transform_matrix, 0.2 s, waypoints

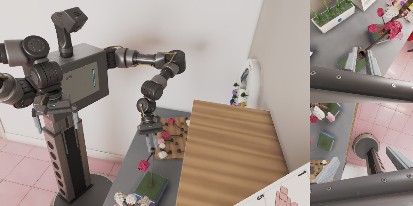R 363 -283 539, 0 0 -100, -60 -80 0, 110. L 550 43 303, 53 -40 -74, -60 -80 0, 20. Base. Camera 1014 -626 1086, -48 69 -54, 80 60 5
right matrix: 0.797 -0.605 0.000 0.363 -0.605 -0.797 -0.001 -0.283 0.000 0.000 -1.000 0.539; gripper: 0.110
left matrix: 0.592 -0.604 0.533 0.550 -0.450 -0.797 -0.403 0.043 0.669 -0.001 -0.744 0.303; gripper: 0.020
base: 0.000 0.000 0.000

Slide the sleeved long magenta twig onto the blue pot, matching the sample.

right matrix: 0.797 -0.605 0.000 0.362 -0.605 -0.797 -0.001 -0.283 0.001 0.001 -1.000 0.539
left matrix: 0.591 -0.604 0.534 0.550 -0.448 -0.797 -0.405 0.043 0.670 0.000 -0.742 0.282; gripper: 0.018
